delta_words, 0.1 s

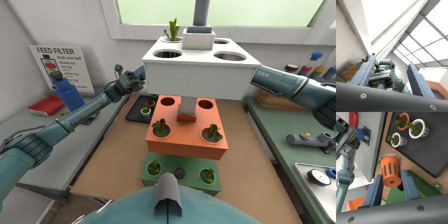R 38 280 411, -77 64 0, 58 71 41, 34. L -59 176 451, 85 -51 13, -18 -51 -84, 62. Base. Head 0 42. Camera 466, 0 67 74, 100 0 0

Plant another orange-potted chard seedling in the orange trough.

R up 18 away 5 tipaway 5 ccw 1 tipleft 7 close 3 L right 0 B500500500 E500499
